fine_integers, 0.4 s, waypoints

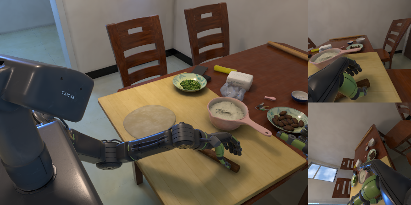R 557 -148 1093, 7 100 7, 95 -4 -32, 96, tips 15 -12 123, 21 106 124, 4 106 125, -13 107 122, -28 104 102. L 580 15 839, 32 -45 -83, -94 -25 -23, 45, tips 15 -17 124, 21 -77 125, 4 -77 125, -12 -78 122, -27 -80 109. Camera 54 -341 1498, 42 69 -58, 85 -53 -2
55731,-14791,109342,-13243,-8878,-10476,9600,1494,-1202,12307,2111,10563,12425,394,10632,12533,-1255,10667,12163,-2815,10435,10223,57976,1531,83855,22157,-18197,8440,4503,1521,-1703,12417,2100,-7703,12534,410,-7710,12512,-1240,-7801,12167,-2715,-8029,10935

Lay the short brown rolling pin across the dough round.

55750,-14781,109334,-13247,-8891,-10481,9600,1492,-1200,12307,2112,10562,12425,393,10631,12533,-1256,10666,12164,-2815,10434,10224,57933,1341,82965,22156,-18195,8443,4534,1533,-1654,12422,2097,-7762,12552,409,-7702,12516,-1244,-7830,12163,-2709,-8012,10937
